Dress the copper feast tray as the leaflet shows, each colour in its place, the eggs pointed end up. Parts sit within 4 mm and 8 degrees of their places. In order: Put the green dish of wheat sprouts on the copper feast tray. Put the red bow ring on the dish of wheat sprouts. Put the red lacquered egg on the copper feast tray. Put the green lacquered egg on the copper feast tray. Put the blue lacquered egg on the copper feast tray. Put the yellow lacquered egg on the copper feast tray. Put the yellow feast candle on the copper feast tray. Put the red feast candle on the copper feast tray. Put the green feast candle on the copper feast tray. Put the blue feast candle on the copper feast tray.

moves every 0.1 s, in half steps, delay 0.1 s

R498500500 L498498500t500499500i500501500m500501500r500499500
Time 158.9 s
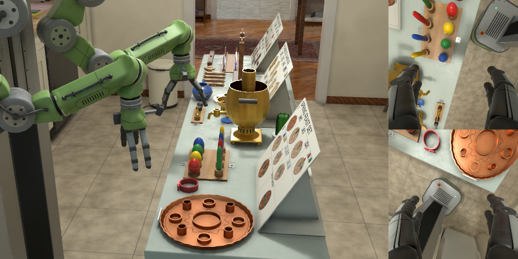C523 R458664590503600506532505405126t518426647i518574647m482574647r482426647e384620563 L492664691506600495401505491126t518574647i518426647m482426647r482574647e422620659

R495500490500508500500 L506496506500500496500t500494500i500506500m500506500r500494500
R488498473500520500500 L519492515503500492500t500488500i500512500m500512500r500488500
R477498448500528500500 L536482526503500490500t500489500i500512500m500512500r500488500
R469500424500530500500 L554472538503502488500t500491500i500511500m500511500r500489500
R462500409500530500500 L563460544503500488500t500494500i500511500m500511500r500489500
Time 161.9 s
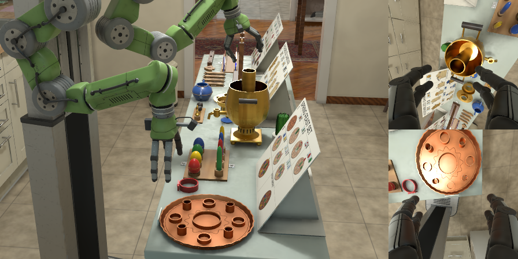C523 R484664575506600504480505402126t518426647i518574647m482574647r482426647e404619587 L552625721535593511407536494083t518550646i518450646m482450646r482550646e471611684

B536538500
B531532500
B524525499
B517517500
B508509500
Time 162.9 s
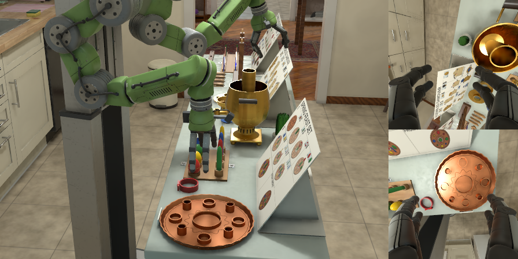C523 R507664586506600504480505402126t518426647i518574647m482574647r482426647e430619601 L575625733536593511407536495083t518550646i518450646m482450646r482550646e497611697

hold
hold
hold
hold
L498498498496516502500
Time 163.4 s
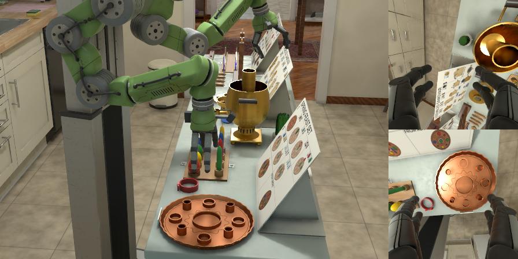C523 R508664586506600504480505402126t518426647i518574647m482574647r482426647e431619600 L576625733535593511407536495083t518550646i518450646m482450646r482550646e498611697

L500502500494530504500
L504506500492536505500
L506510498492536505500
L508512496494536506500
L508514495494536508500
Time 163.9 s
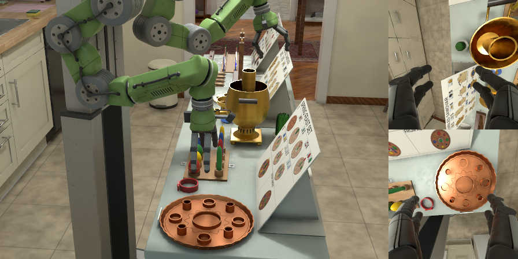C523 R508664586506600504480505402126t518426647i518574647m482574647r482426647e431619600 L577627732532595495407533519083t518550646i518450646m482450646r482550646e500608700

L508516493494536508500
L510518493494536506500
L511522491496536506500
L513524491496536508500
L515526489498534508500
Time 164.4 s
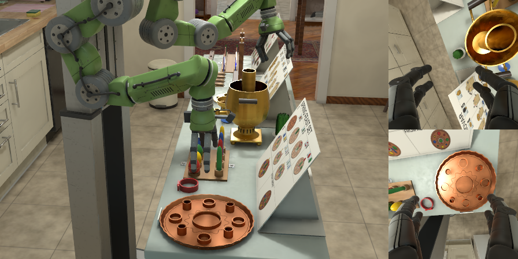C523 R508664586506600504480505402126t518426647i518574647m482574647r482426647e431619600 L580633730521596481417528548083t518550646i518450646m482450646r482550646e506604704

L515526487498534508500
Re500502500 L515528485498536508500e530484508
Re500504500 L515528487498536508500e530480508
Re500504500 L515530487500536508500e532482506
L515532485500536508500
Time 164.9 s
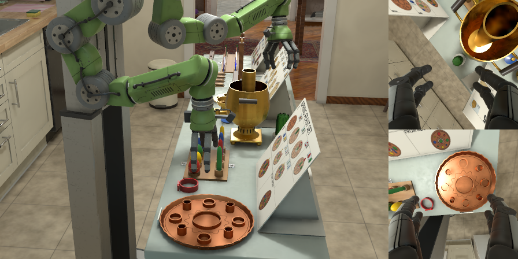C523 R508664586506600504480505402126t518426647i518574647m482574647r482426647e431619600 L584641726505596473436523573083t518550646i518450646m482450646r482550646e515600707

L515532483500536508500
L515532485502534508500
L513532485502534508500
L513532483502536508500
L513532483504536508500
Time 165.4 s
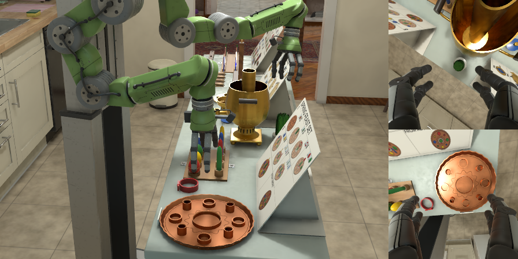C523 R508664586506600504480505402126t518426647i518574647m482574647r482426647e431620600 L588650722487596475462519591083t518550646i518450646m482450646r482550646e525600708

L511534485504536506500
L511532485504536506500
L511532483506536506500
L509532483506536506500
L509532485506534506500
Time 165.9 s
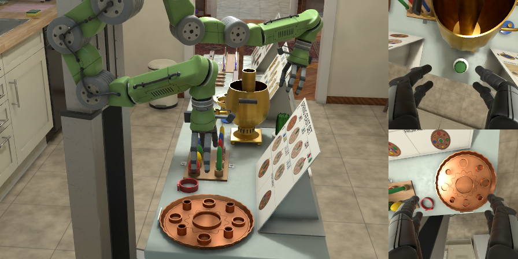C523 R508664586506600504480505402126t518426647i518574647m482574647r482426647e431619600 L592660719472595485494514599083t518550646i518450646m482450646r482550646e535603706

L509530487506536506500
L507530486506536504500
L505530486508536504500
L505528486508536504500
L503528488508536504500
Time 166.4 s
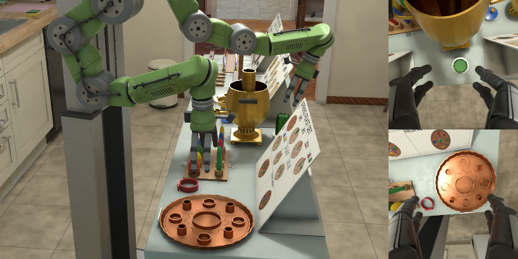C523 R508664586506600504480505402126t518426647i518574647m482574647r482426647e431619600 L594669716463593501527509596083t518550646i518450646m482450646r482550646e541608701

L501528490508536504500
L501526490508536502500
L500524492508536502500
L498522494510536503500
L496522494510536503500
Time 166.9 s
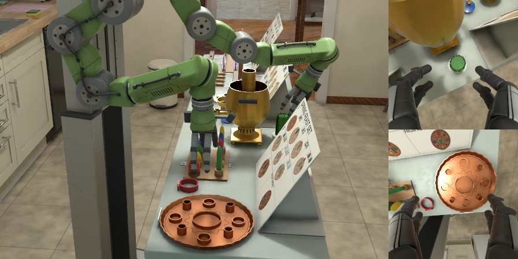C523 R508664586506600504480505402126t518426647i518574647m482574647r482426647e431619600 L595677714463590523560504580083t518550646i518450646m482450646r482550646e541615694

L496522496508536500500
L494522500508534500500
L492524502508528500500
L492528505506522500500
L492532507
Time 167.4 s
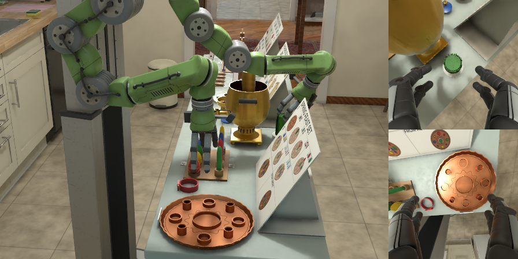C523 R508664586506600504480505402126t518426647i518574647m482574647r482426647e431619600 L594683714470588537579501561083t518550646i518450646m482450646r482550646e537620690

L491530509500504498500
L494520508
L494508502
hold
L498498500
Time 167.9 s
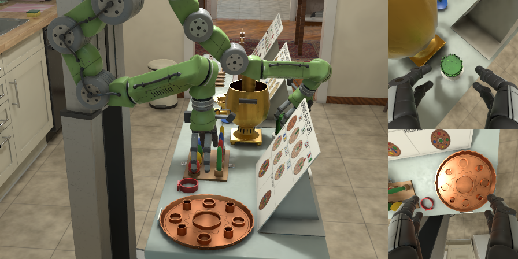C523 R508664586506600504480505402126t518426647i518574647m482574647r482426647e431619600 L593689716472588539581500558083t518550646i518450646m482450646r482550646e534623690

hold
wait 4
L496496498
hold
hold
hold
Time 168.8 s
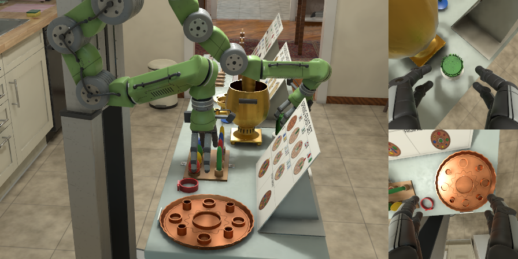C523 R508664586506600504480505402126t518426647i518574647m482574647r482426647e431619600 L593689716472588539581500558083t518550646i518450646m482450646r482550646e534623690

L494512504
L488526507
L485536509
L485542511
L485546511
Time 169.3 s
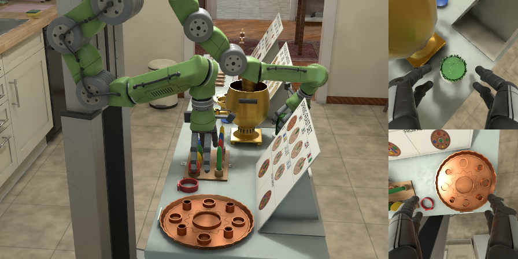C523 R508664586506600504480505402126t518426647i518574647m482574647r482426647e431619600 L591695717471588539581501559083t518550646i518450646m482450646r482550646e533624691

L485544511
L489536509
L494526508
L496514506
L496506502
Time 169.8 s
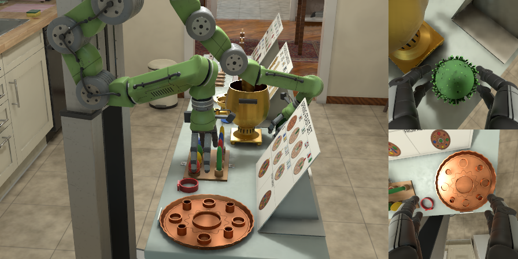C523 R508664586506600504480505402126t518426647i518574647m482574647r482426647e431619600 L589705720471588539581501559083t518550646i518450646m482450646r482550646e534624692

hold
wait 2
Lt500497500i500504500m500504500r500496500
Lt500493500i500510500m500510500r500490500
L500500500t500495500i500505500m500505500r500495500
Lt500492500i500508500m500508500r500492500
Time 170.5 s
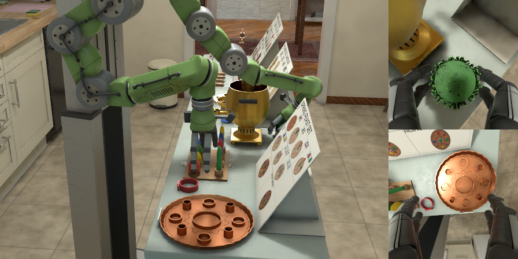C523 R508664586506600504480505402126t518426647i518574647m482574647r482426647e431619600 L588706720472588539581500558077t518547646i518454646m482454646r482546646e534624692

L498498500t500492500i500510500m500510500r500490500
Lt500492500i500512500m500512500r500488500
Lt500490500i500512500m500499500r500501500
Lt500488500i500510500m500499500r500501500
Li500505500
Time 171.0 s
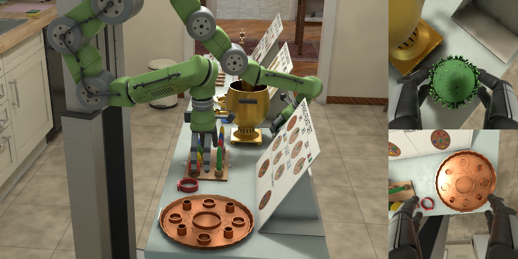C523 R508664586506600504480505402126t518426647i518574647m482574647r482426647e431619600 L589706720472588539581500558051t518535646i518468647m482460647r482541647e534624692

Lt500495500i500501500
Lt500497499i500508498m500509499r500492499
Lt500492498i500516496m500517498r500484498
Lt500487496i500523493m500524496r500478496
L498494500i500521494m500522496
L498482498502494500500t500487496
L498468496502488500500i500519494m500520496
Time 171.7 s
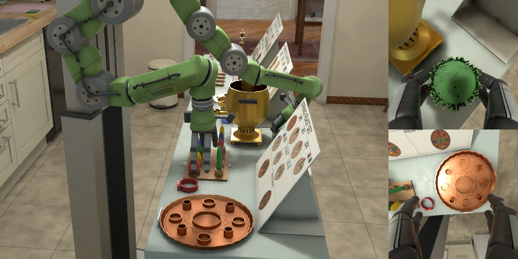C523 R508664586506600504480505402126t518426647i518574647m482574647r482426647e431619600 L588706720472588539581500558039t519529646i518473646m482462647r482540646e534624692

L493456488500476500500
L487452477500466500500
L482450465500462500500
L475450452500462502500
L471448442500462502500
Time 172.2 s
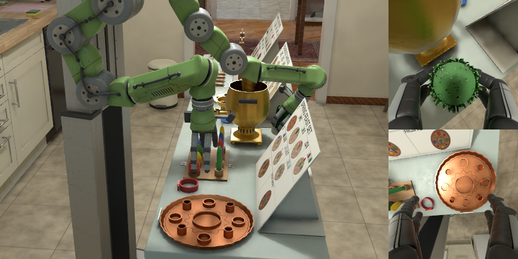C523 R508664586506600504480505402126t518426647i518574647m482574647r482426647e431619600 L586695715464588532565499576039t519528646i518473646m482462647r482540646e533623692

L468448434500462502500
L464448426500462502500
L463448422500462502500
L461448417498460502500
L459448411498460502500
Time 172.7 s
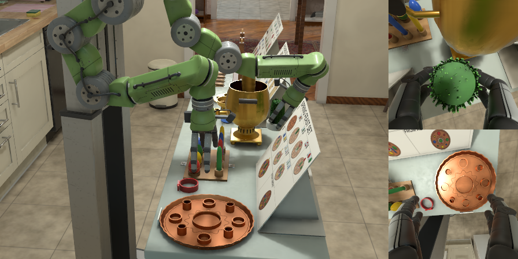C523 R508664586506600504480505402126t518426647i518574647m482574647r482426647e431619600 L578682697456588518536499593039t519528646i518473646m482462647r482540646e528619688

L457448409498462504500
L459448409498462504500
L462450407500460504500
L464450408500460504500
L465450410498462502500
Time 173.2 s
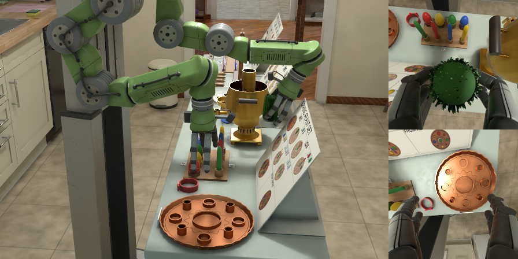C523 R508664586506600504480505402126t518426647i518574647m482574647r482426647e431619600 L567668672453588501501499600039t519528646i518473646m482462647r482540646e521603683

L467450412498462502500e473472488
L469452414498460502500e475488490
L475454418498460502500e476496493
L478456427498460502500e478498493
L482456431498462502500e480500495
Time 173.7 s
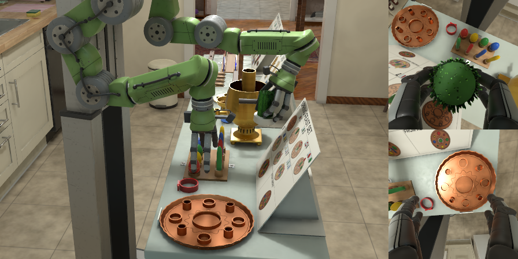C523 R508664586506600504480505402126t518426647i518574647m482574647r482426647e431620600 L560656649456588484466500594039t519528646i518473646m482462647r482540646e514597680

L488458437498462502500
L493460445498462502500
L499462454498462502500
L502466460498462500500
L508468466498460500500
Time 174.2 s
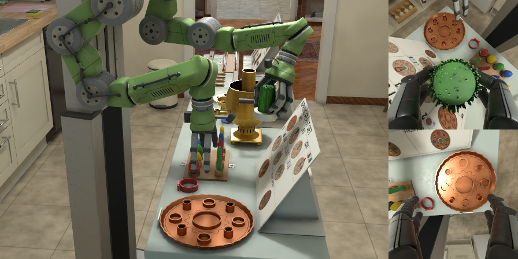C523 R508664586506600504480505402126t518426647i518574647m482574647r482426647e431620600 L558645632463588469435500576039t519528646i518473646m482462647r482540646e509598679

L512468475500462500500
L517470485500462500500
L523472491498462500500
L526476500498462500500
L528478506500462500500
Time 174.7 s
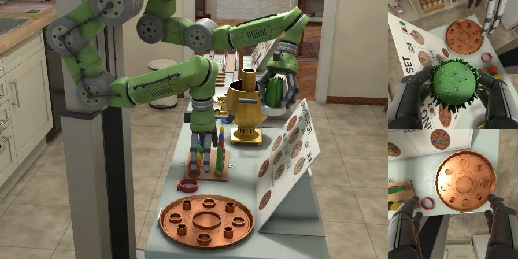C523 R508664586506600504480505402126t518426647i518574647m482574647r482426647e431620600 L562637625477588458412500547039t519528646i518473646m482462647r482540646e507599680

L529480512500462500500
L533480516500462500500
L537484522500464498500
L538486526500464498500
L538488530500462498500
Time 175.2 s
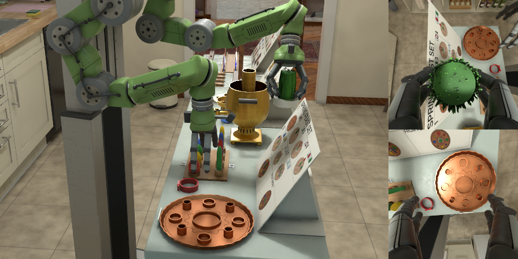C523 R508664586506600504480505402126t518426647i518574647m482574647r482426647e431620600 L572632629493588452401499514039t519528646i518473646m482462647r482540646e507600681

L538488532500462498500
L536492532500462500500
L532494532500462500500
L528494530500462498500
L522494525500462498500
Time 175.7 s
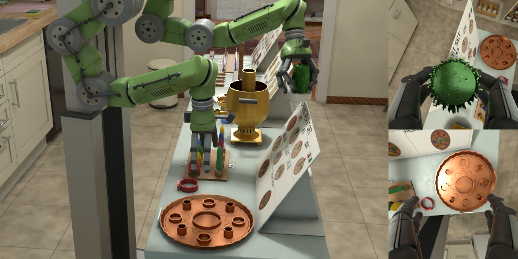C523 R508664586506600504480505402126t518426647i518574647m482574647r482426647e431620600 L583630637510588453402499478039t519528646i518473646m482462647r482540646e506600684

L517496519500462498500
L509498513500464498500
L504496506500476500500
Le512544497
Le514542497
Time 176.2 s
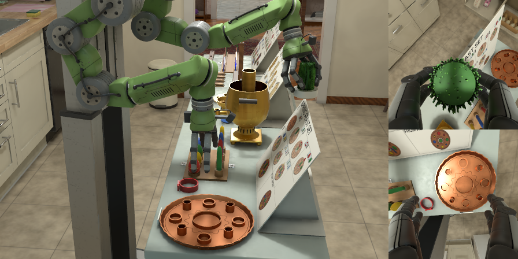C523 R508664586506600504480505402126t518426647i518574647m482574647r482426647e431620600 L588630642525587458414500448039t519528646i518473646m482462647r482540646e503602684

hold
hold
L496498502 B497497500
Lt499487496i501519494m501520496r501479497 B490490500
Li501519494m501520496r501479497 B482482500
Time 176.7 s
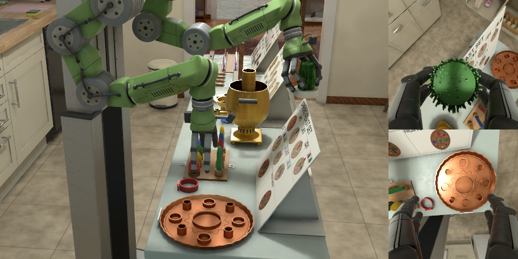C523 R508664586506600504480505402126t518426647i518574647m482574647r482426647e430620600 L588630642525588458415499448039t519528646i518473646m482462647r482540646e503604684

Li501519494m501520496r501479497 B475475501
Li501519494m501520495r501479496 B469469501
Li501519494m501520496r501479496 B464463501
Li501519494m501520496r501479496 B459458501
Li501519494m501520496r501479496 B456455501
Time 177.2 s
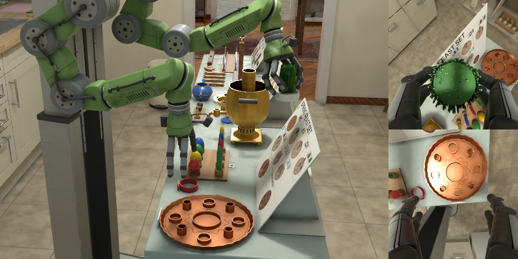C523 R489664577506600504480505402126t518426647i518574647m482574647r482426647e412620591 L569630633525587458415500448039t518528646i518473646m482462646r482540646e484604675

Li501519494m501520496r501479496 B454453501
Li501519494m501520496r501479496 B454452501
Li501519494m501520496r501479496 B453452501
Li501519494m501520496r501479496 B455454501
Li501519494m501520496r501479496 B458458501
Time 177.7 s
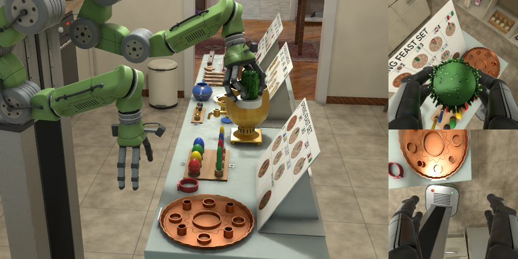C523 R457664562506600504480505402126t518426647i518574647m482574647r482426647e381620575 L538630618525588459415500448039t518528646i518473646m482462646r482540646e452604660

Li501519494m501520496r501479496 B462462500
Li501519494m501520496r501479496 B467467500
L504502504500500500500i501519494m501520496r501479496 B474473501
Li501519494m501520496r501479496 B481480501
Li501519494m501520496r501479496 B488487500
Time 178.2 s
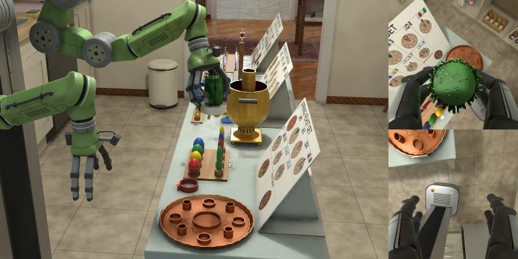C523 R432664549506600504481505402126t518426647i518574647m482574647r482426647e356620563 L512629605526587459415500447039t518528646i518473646m482462646r482540646e427604648

Li501519494m501520496r501479496 B495495500
Li501519494m501520496r501479496
Li501519494m501520496r501479496
Li501519494m501520496r501479496
Li501519494m501520496r501479496
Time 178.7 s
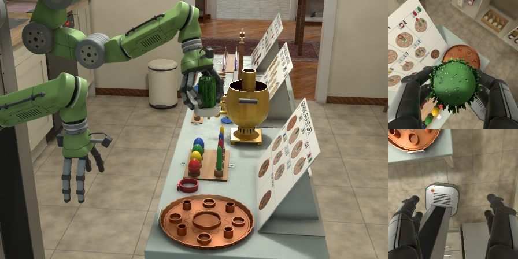C523 R429664548506600504481505402126t518426647i518574647m482574647r482426647e352620561 L509630604525588459415500447039t518528646i518473646m482462646r482540646e423604646

Li501519494m501520496r501479496
Li501519494m501520496r501479496
Li501519494m501520496r501479496
Li501519494m501520496r501479496
Li501519494m501520496r501479496
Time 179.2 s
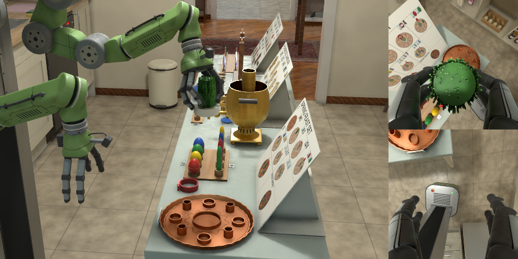C523 R429664547506600504481505402126t518426647i518574647m482574647r482426647e352620561 L509630604526588459415500447039t518528646i518473646m482462646r482540646e423604646

L500500500500498500500i501519494m501520496r501479496
Re500498500 L501508492500486500500i501519494m501520496r501479496e496514498
L501520482500474500500i501519494m501520496r501479496
L504538468500468500500i501519494m501520496r501479496
L509554457500466498500i501519494m501520496r501479496
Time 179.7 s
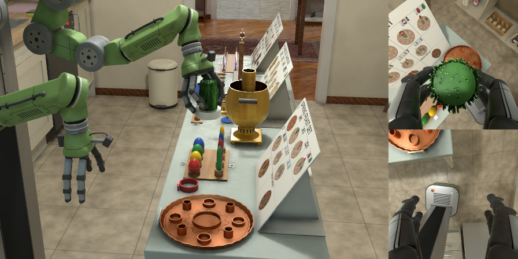C523 R429664548506600504481505402126t518426647i518574647m482574647r482426647e352620561 L510632602529588462421500439039t518528646i518473646m482462646r482540646e423606645

L512568451500466498500i501519494m501520496r501479496
L510578447500464498500i501519494m501520496r501479496
L504584446500466498500i501518494m501520496r501479496
L498584450498466498500i501518494m501520496r501479496
L491588453498466498500i501518494m501520496r501479496
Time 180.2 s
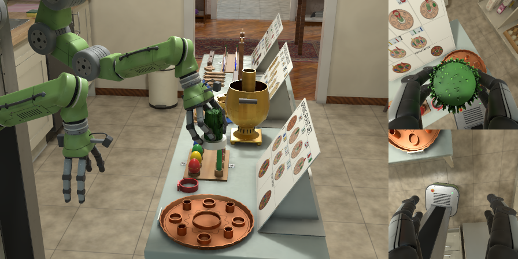C523 R429664547506600504481505402126t518426647i518574647m482574647r482426647e352620561 L513652589540588474444500417039t518528646i518473646m482462646r482540646e422613640

L487590457498466498500i501519494m501520496r501479496
L485590463500466498500i501518494m501520496r501479496
L484590469500466498500i501518495m501520496r501479497
L484588477498466498500
L481586485498466500500
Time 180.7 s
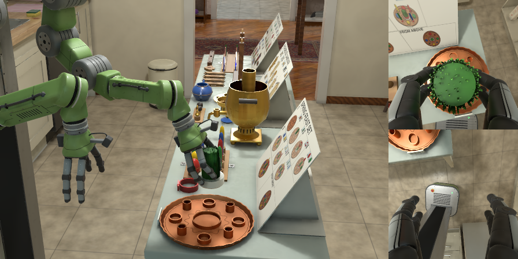C523 R429664547506600504481505402126t518426647i518574647m482574647r482426647e352620561 L511676578546588488473501404039t518528646i518473646m482462646r482540646e422618635

L485578491500468500500
L490564495500474498500
L494550500498484498500
L496536502498492500500
L498518502
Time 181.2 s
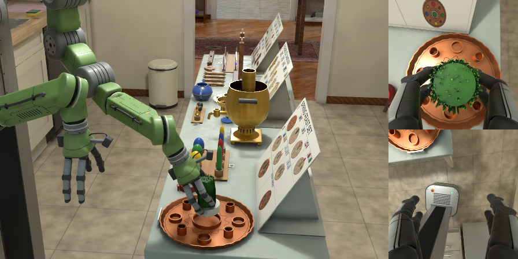C523 R429664547506600504481505402126t518426647i518574647m482574647r482426647e352620561 L508696576549587499498500400039t518528646i518473646m482462646r482540647e425622629

L498506502
hold
hold
L498504500500500498500
L496510498500500496500
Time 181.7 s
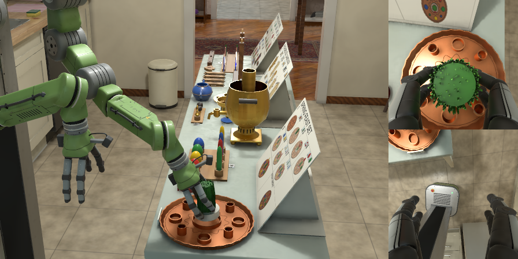C523 R429664547506600504481505402126t518426647i518574647m482574647r482426647e352620561 L508699576548588500500500400039t518528646i518473646m482462646r482540647e425622628

L496510498
L498508500
L496506502
L494504502
L494504502
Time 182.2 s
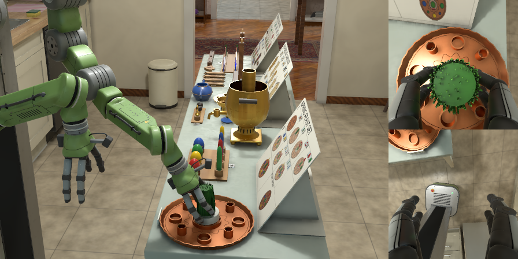C523 R429664547506600504481505402126t518426647i518574647m482574647r482426647e352620561 L508702575550587500500500400039t518528646i518473646m482462646r482540647e425623628

L498508502500500502500
L500512502499500508500
L502510502501500510500
L500506502501500508500
hold
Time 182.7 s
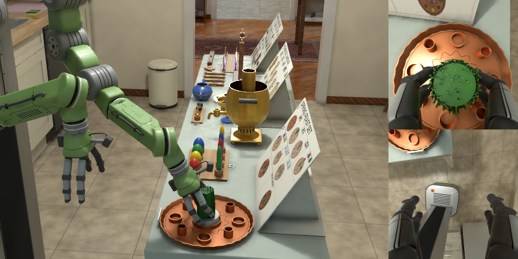C523 R429664547506600504481505402126t518426647i518574647m482574647r482426647e352620561 L508705575546589500500500400039t518528646i518473646m482462646r482540647e427623626

hold
L498500502t500490498i501514497m501516498r501484498
Lt500497499i500505499m500505499r500494499
Lt500501500i500499500m500499500r500501500
Lt500501500i500499500m500499500r500501500
Lt500502500i500498500m500498500r500502500
Lt500502500i500498500m500498500r500502500
Lt500507500i500493500m500494500r500506500
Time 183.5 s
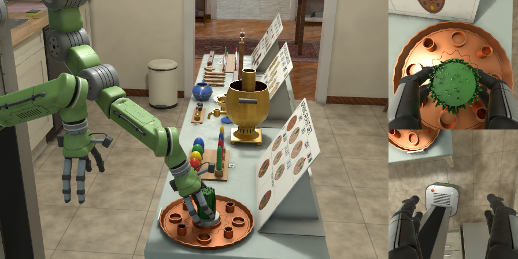C523 R429664547506600504481505402126t518426647i518574647m482574647r482426647e352620561 L508705575545589500500500400044t519531646i518471646m482459647r482542647e428622626

Lt500516500i500484500m500490500r500510500
Lt500519500i500480500m500485500r500515500
Lt500519500i500479500m500483500r500517500
Lt500514500i500483500m500485500r500514500
Lm500492500r500507500
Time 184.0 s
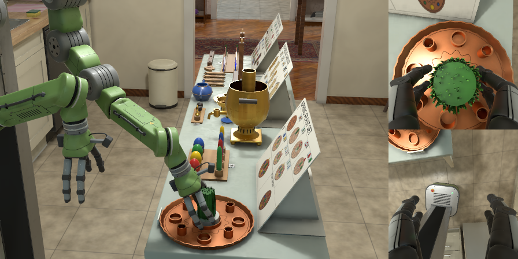C523 R429664547506600504481505402126t518426647i518574647m482574647r482426647e352620561 L508705575545590500500500400088t519553647i518449647m482442647r482560647e428622626

Lm500499500r500501500
Lm500503500r500498500
L498496500m500504500r500496500
L496482502r500496500
L494466502
